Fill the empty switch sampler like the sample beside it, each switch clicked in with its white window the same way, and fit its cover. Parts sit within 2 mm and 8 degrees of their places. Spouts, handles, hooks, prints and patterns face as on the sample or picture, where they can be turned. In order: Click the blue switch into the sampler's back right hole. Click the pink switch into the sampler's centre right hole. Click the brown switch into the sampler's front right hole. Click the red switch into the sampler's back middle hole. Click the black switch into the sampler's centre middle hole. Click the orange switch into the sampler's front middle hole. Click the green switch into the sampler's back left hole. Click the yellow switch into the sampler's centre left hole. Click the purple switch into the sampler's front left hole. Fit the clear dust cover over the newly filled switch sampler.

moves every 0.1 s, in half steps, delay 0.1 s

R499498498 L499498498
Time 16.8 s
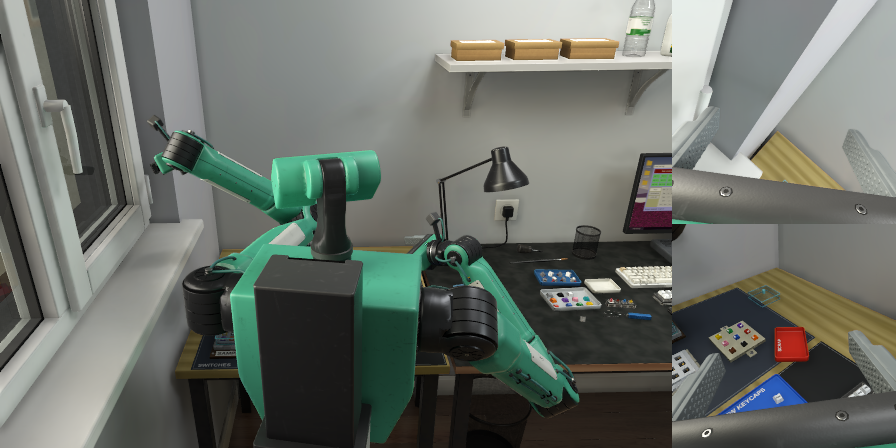C524 R536670573430531565563482576110e619718489 L394607584467536588584468544110e477645567

B500497499
B501490497
B501479495
B501468492
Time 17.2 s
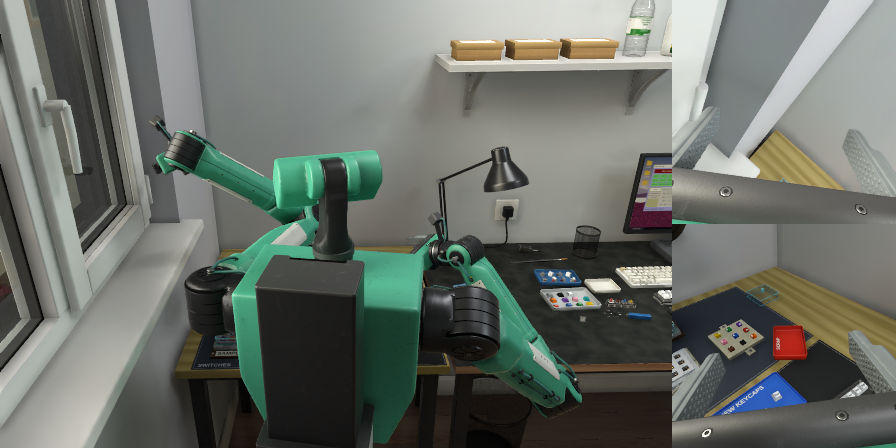C524 R540670572431531565563482575110e624718487 L399608584468536588584468544110e482645567

B502459490
B503451488
B503444486
B502439484
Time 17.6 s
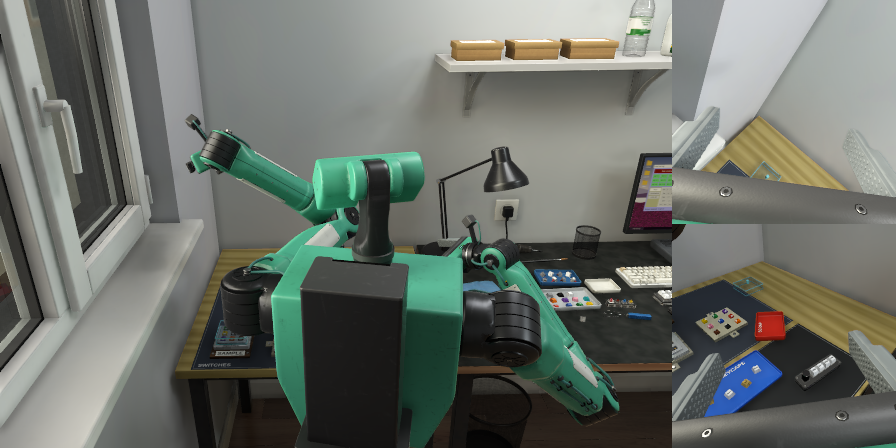C524 R562670568433531567565482574110e639718482 L421607585471536589585468541110e499645565

B502435483
B503433483
B503433483
B503434483
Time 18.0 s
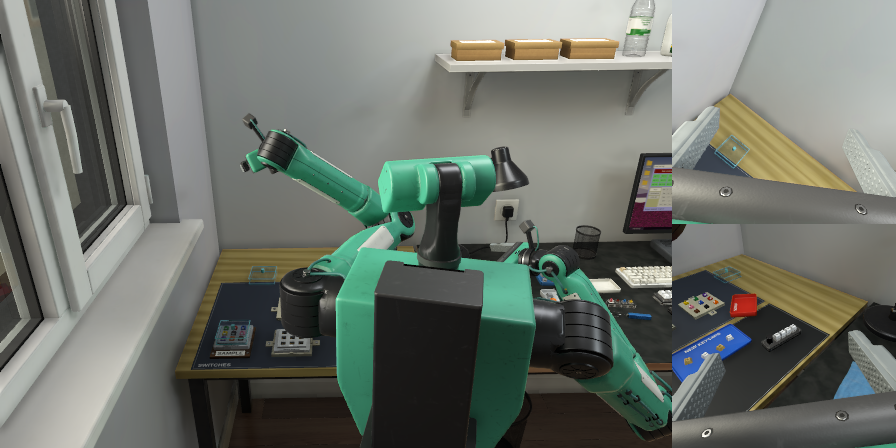C524 R596670560436531571569482570110e668718471 L456607584475536590587468537110e532645561

B503436484
B503441485
B502447487
B502455488
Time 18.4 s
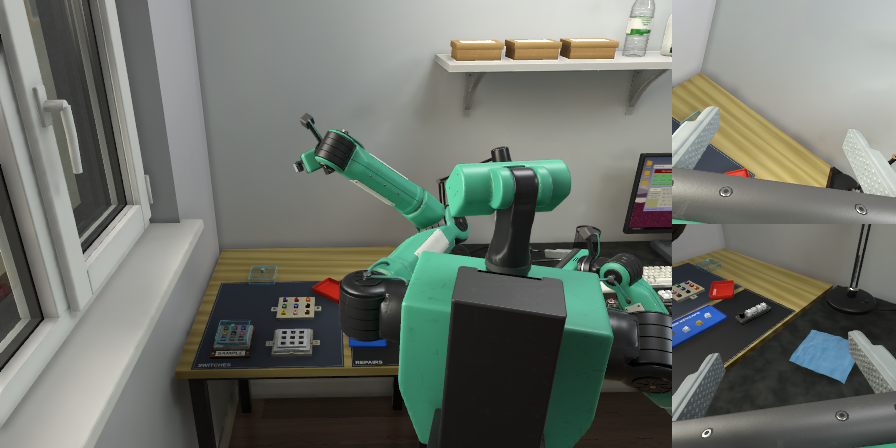C524 R628670552439531573572482567110e696718458 L490607582479535591589468533110e565645555

L492502499 B502464491
B501474493
B501484496
hold
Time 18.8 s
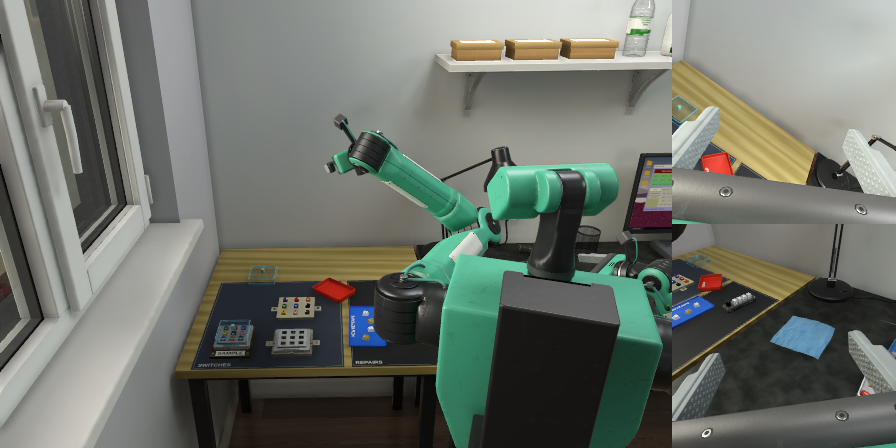C524 R645670546441531575574482565110e714718450 L508607580481536592590468530110e585645550

hold
hold
hold
hold
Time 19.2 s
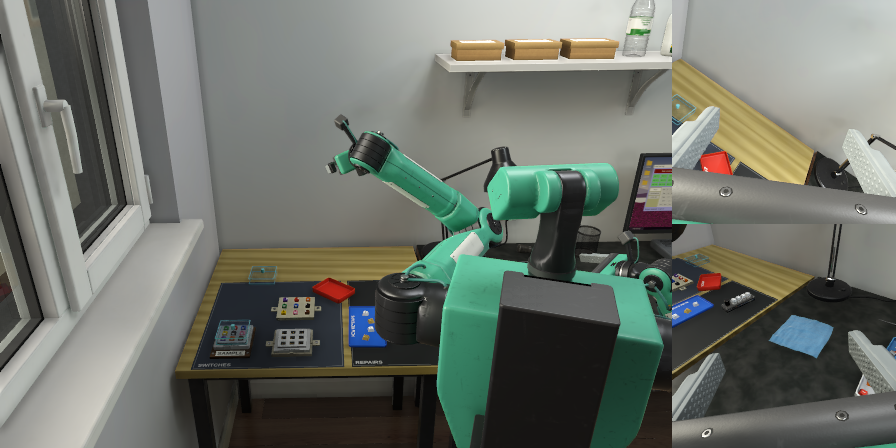C524 R645670546441531575574482565110e714718449 L507607580482536592590468530110e586645550

hold
hold
L496502500
L490514501496496496500
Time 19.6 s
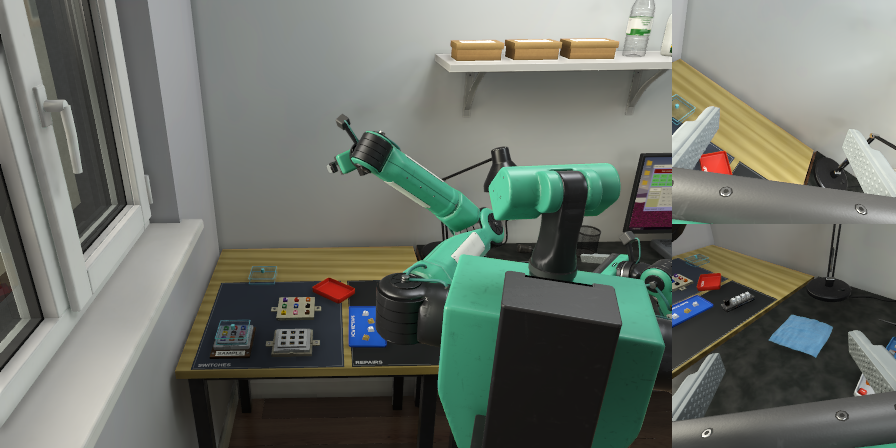C524 R645670546441531575574482565110e714718449 L507607580482536592590468530110e586645550

L480532504491490491460
L465558509483484487460
L455582512477480482460
L448598516474476478460
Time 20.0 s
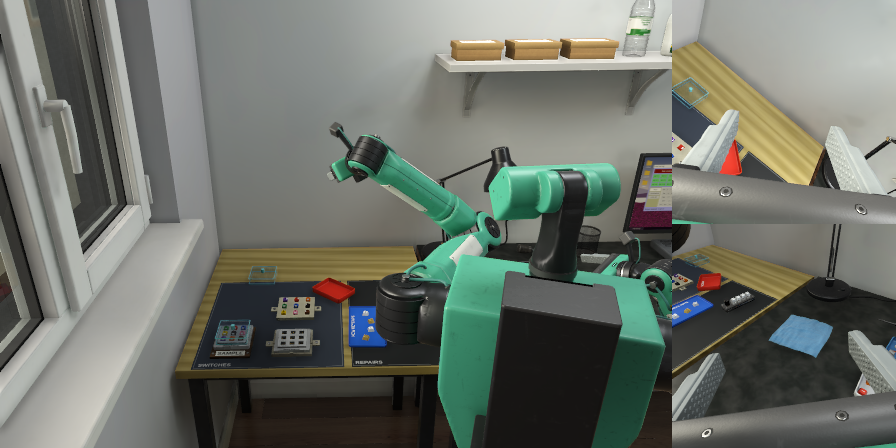C524 R645670546441531575574482565110e714718449 L502617582477545586584465541067e585649551

L445604515474472476460
L447606516472472476471
L449606514472472476500
L449606512472472476500
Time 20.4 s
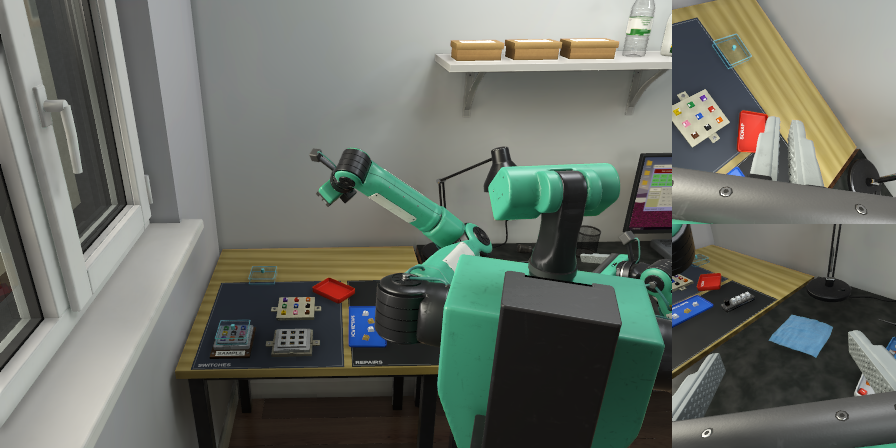C524 R645670546441531575574482565110e714718449 L491639586472566569567462564009e580658553

L451606512472472476500
L453606512470472475500
L455606510472472476500e469514511
L455606510472472474500e473500514
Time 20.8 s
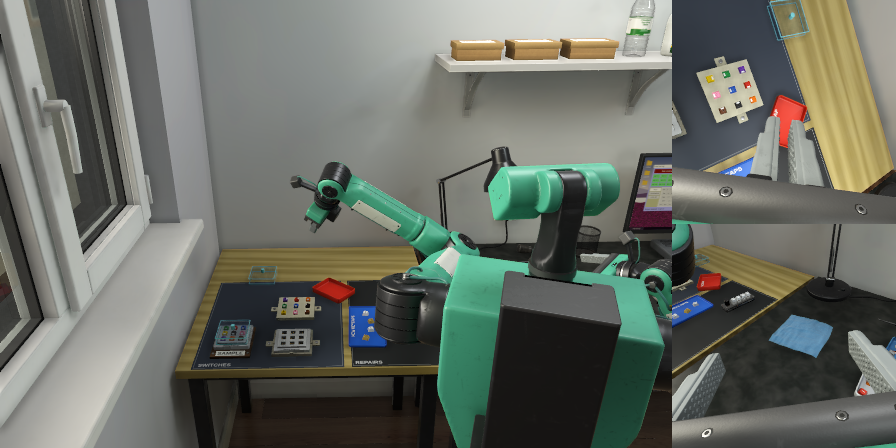C524 R645670546441531575574482565110e714718449 L479666589475586544541469585009e572665556

L459606511472474476500e463504515
L463606509472474476500
L463606507472472476500e454506516
L467606507472472476500e454494518
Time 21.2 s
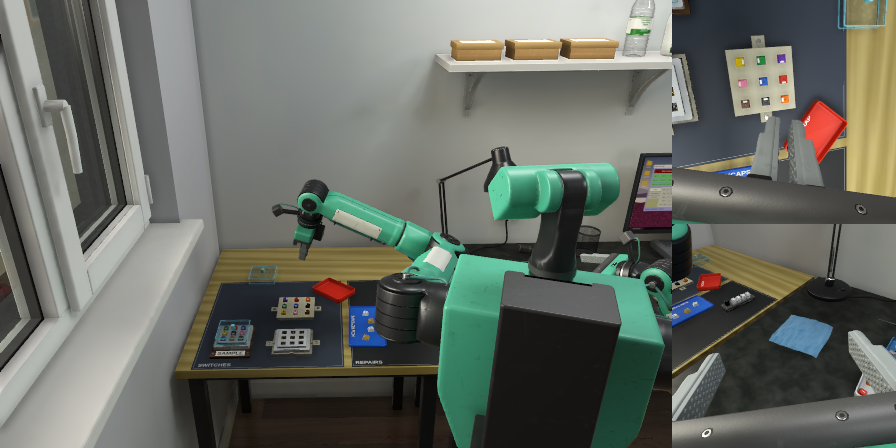C524 R645670546441531575574482565110e714718449 L472686591484596523521481596009e566666559

L473604508474474476500e448504516
L478600504478478480500
L482590502483484487500
L490570501491492493500
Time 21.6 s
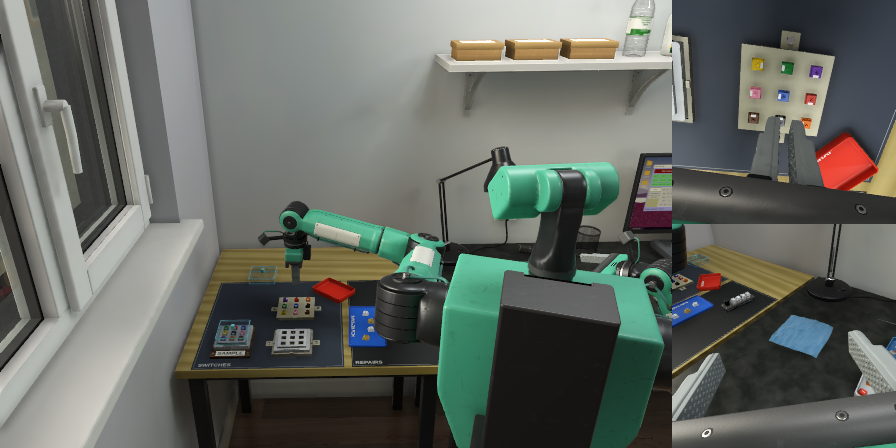C524 R645670546442531575574482565110e714718449 L466709593498600502501498600009e555668562

L496544500
L500522498
hold
hold
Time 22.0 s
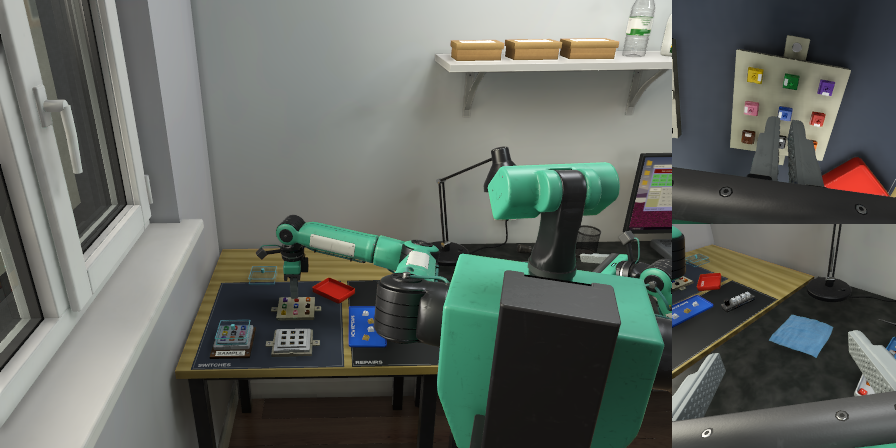C524 R645670546442531575574482565110e714718449 L465718594500600500499500600009e551672562

hold
hold
L498496498
L498494498
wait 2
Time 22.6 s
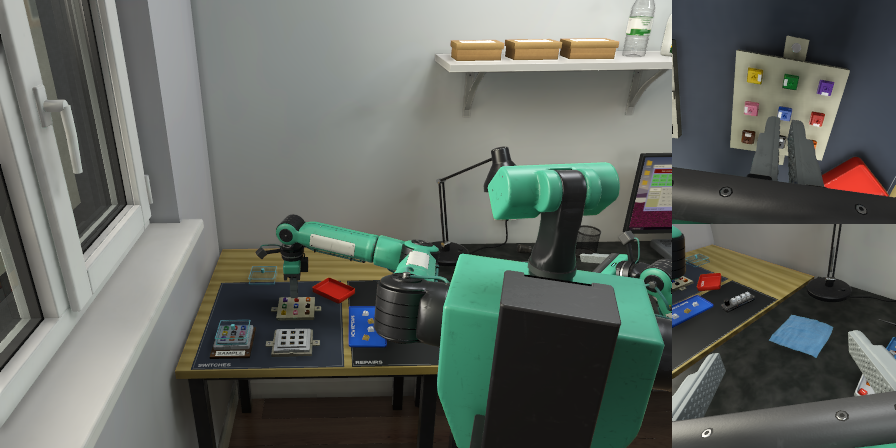C524 R645670546442531575574482565110e714718449 L465717594500600500499500600009e551672562

hold
L506510499500498500500
L512522499
L510528499
L504526496
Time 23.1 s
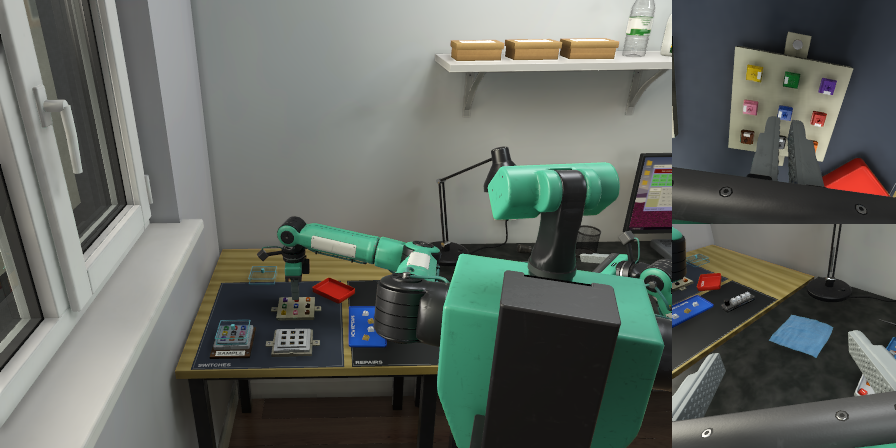C524 R645670546442531575574482565110e714718449 L466720594500600500498500600009e552673561

L500522496
L500514498
L500510500
L500508500
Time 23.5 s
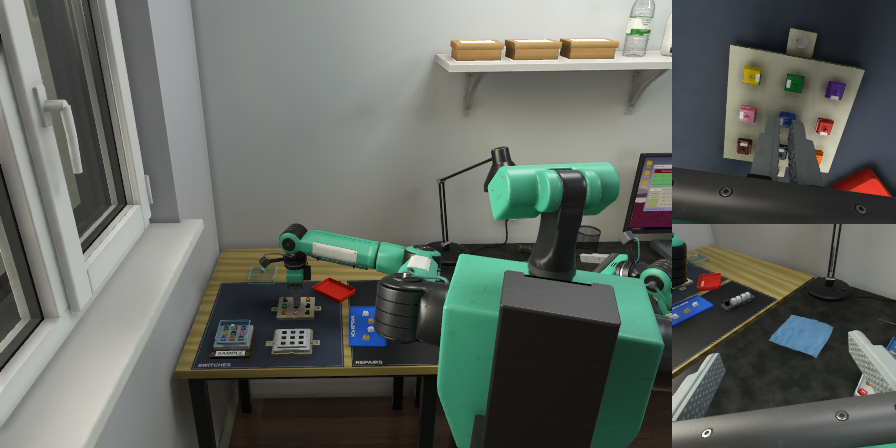C524 R645670546442531575574482565110e714718449 L467725593500600500498500600009e553676560

L500504498
hold
hold
L498500498
L496496498
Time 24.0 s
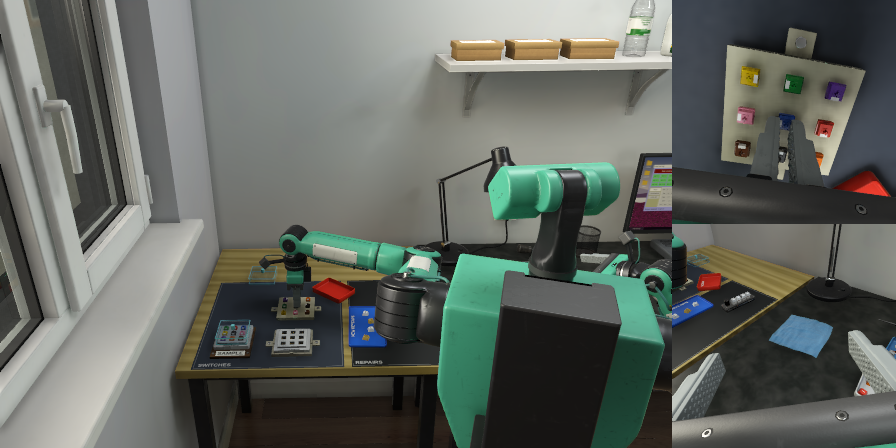C524 R645670546441531575574482565110e714718449 L467726594500600500498500600009e553676560

hold
L498496500500500500497
hold
hold
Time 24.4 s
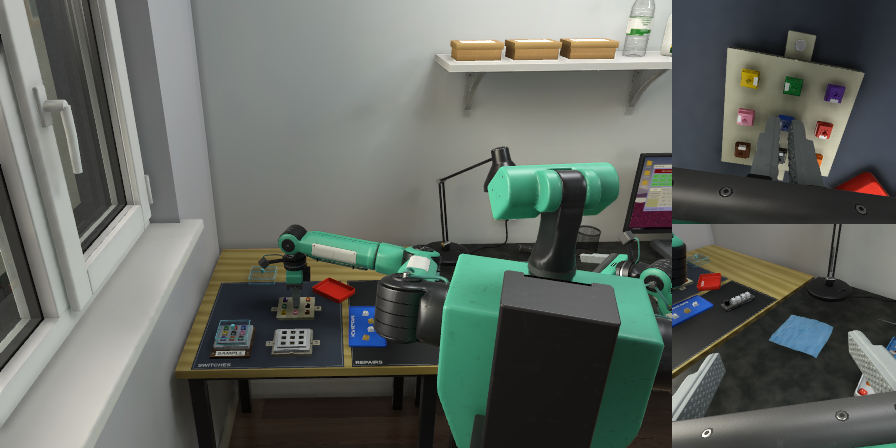C524 R645670546442531575574482565110e714718449 L466725594500600500498500600007e552676560

L500498498500500500497
hold
hold
L500496498502500500506
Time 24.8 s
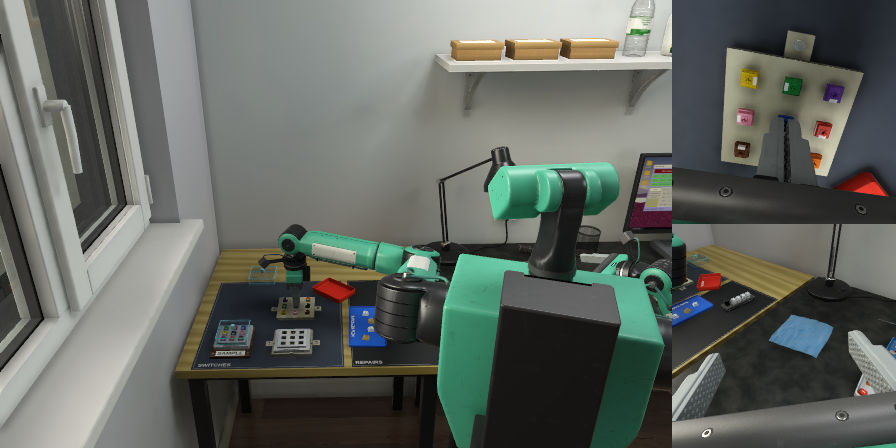C524 R645670546442531575574482565110e714718449 L466725594500600500498500600002e552676560

L500492498
L500484498
L500474498
L501466494
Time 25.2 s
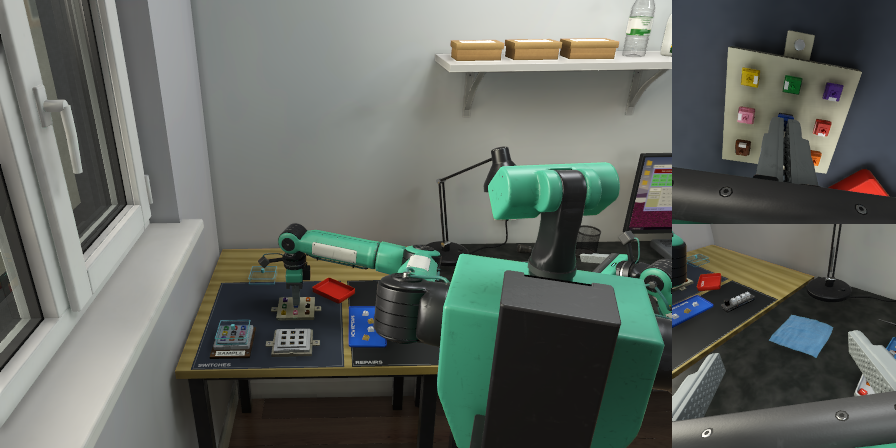C524 R645670546442531575574482565110e714718449 L466724594500600500498500600003e553675561

L502460478
L508458455
L515468421498500500500
L519482393
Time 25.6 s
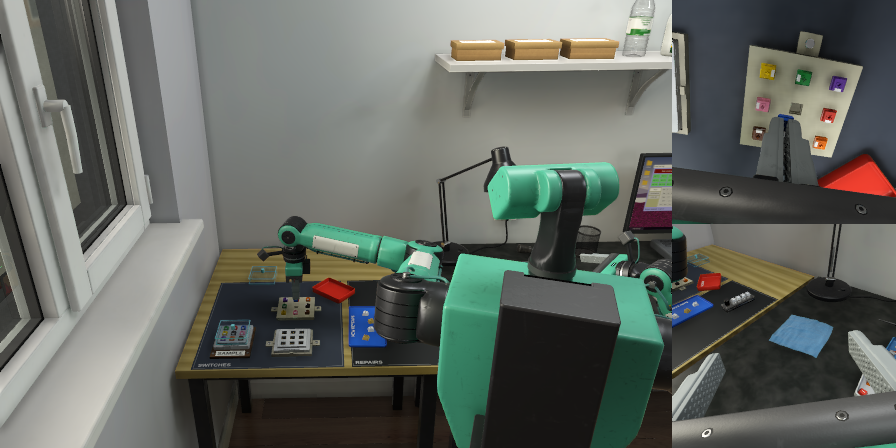C524 R645670546442531575574482565110e714718449 L467716589500600501498499600003e555672561

L520496379498498500500e541490489
L520504381e535488491
L518510405
L512518435
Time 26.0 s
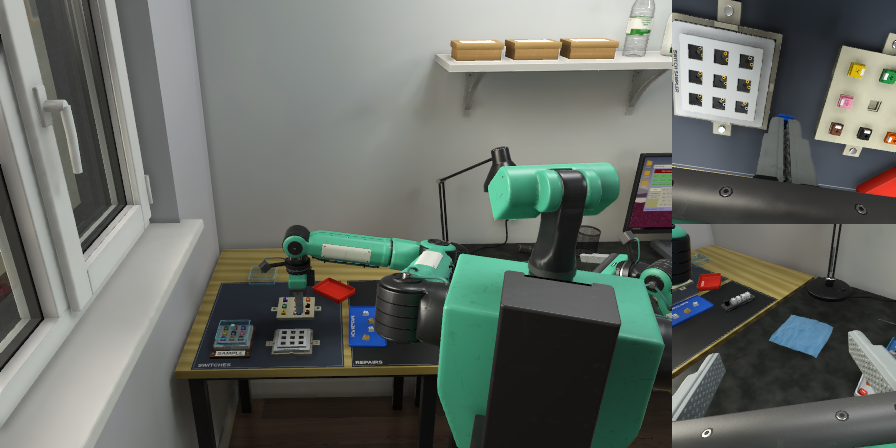C524 R645670546441531575574482565110e714718449 L472715563500600501497499600003e564671558

L505522468
L501522490
L498514498
hold
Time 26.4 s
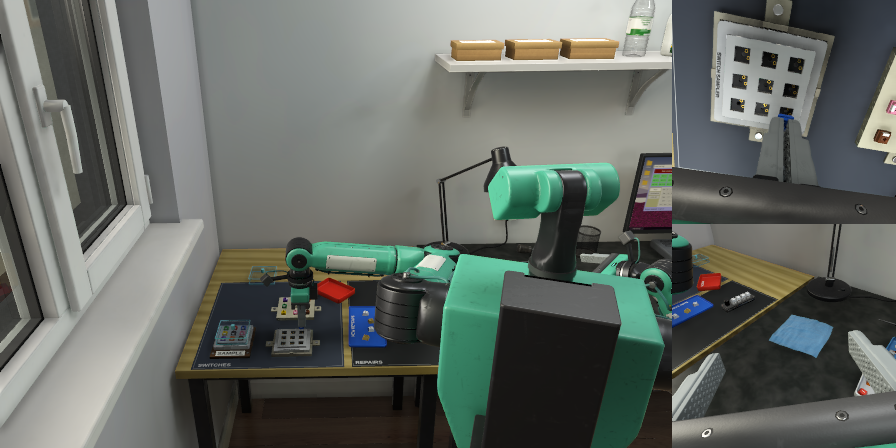C524 R645670546441531575574482565110e714718449 L473719557500600500497500600003e565674557

hold
hold
L500504500
L500510500
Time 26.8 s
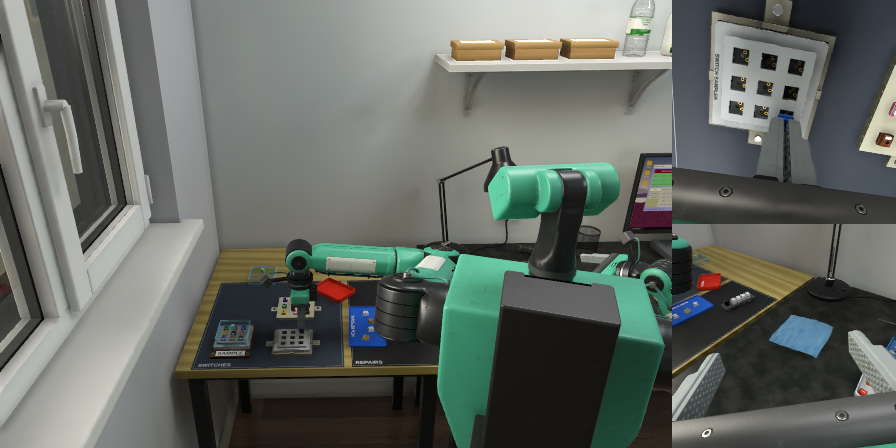C524 R645670546441531575574482565110e714718449 L473720557500600500497500600003e565674557

L500512500
L500510500
L500510498
L500508498
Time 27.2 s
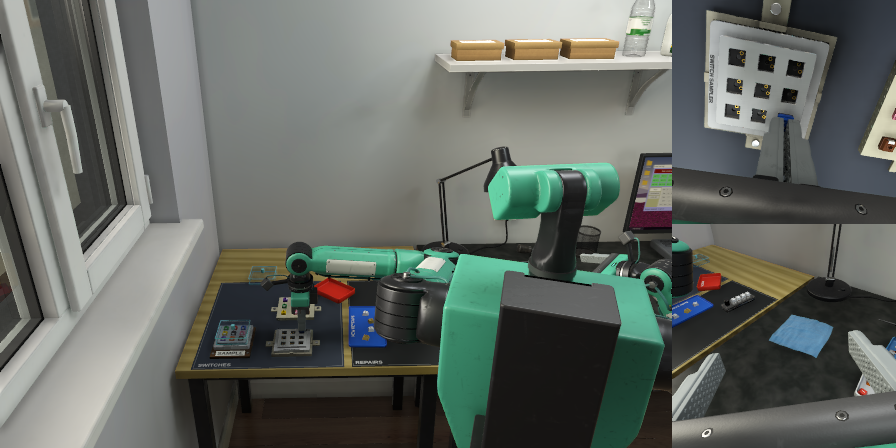C524 R645670546441531575574482565110e714718449 L473722557500600500497500600003e565675557

L500504498
hold
hold
L500514498
L500526498
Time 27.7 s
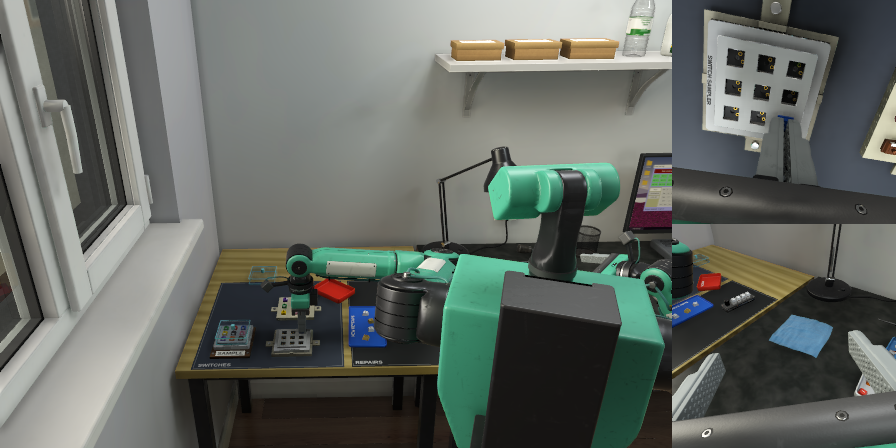C524 R645670546441531575574482565110e714718449 L473723557499600500497500600003e565676556

L500534498500500498500
L500542498
L500544498
L500542498
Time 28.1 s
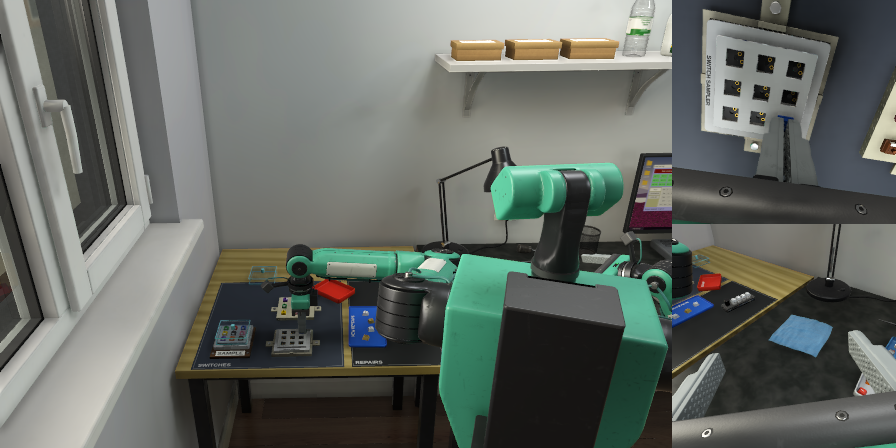C524 R646670546441530575574482565110e714718449 L473723557499600501497499600003e565676556

L500524498
L500506498
L500502498
L500500498
